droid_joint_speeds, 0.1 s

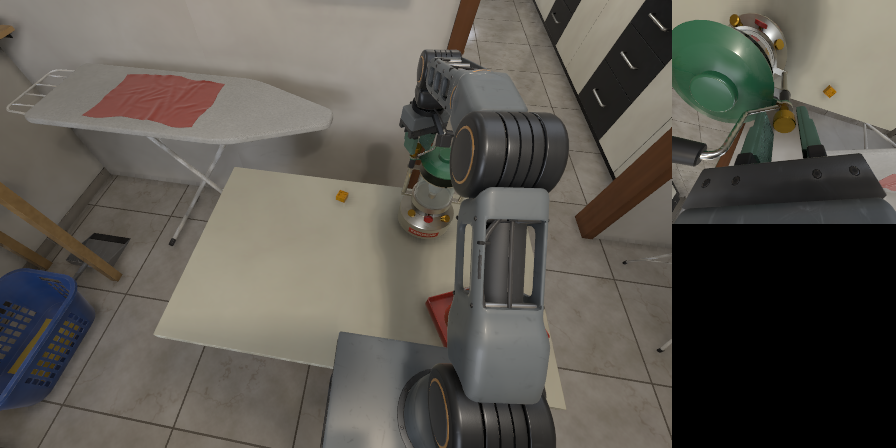R joints -7 44 66 0 70 157, 627 68 290, 0 0 -100, -50 87 0, 32. Torso joints 576. Base. Camera 11 177 812, 56 8 -83, 15 -99 0

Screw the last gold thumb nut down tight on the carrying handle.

[0.01, 0.00, 0.00, 0.00, 0.00, -2.11, 0.66, 0.000, 0.000, 0.000, 0.00]
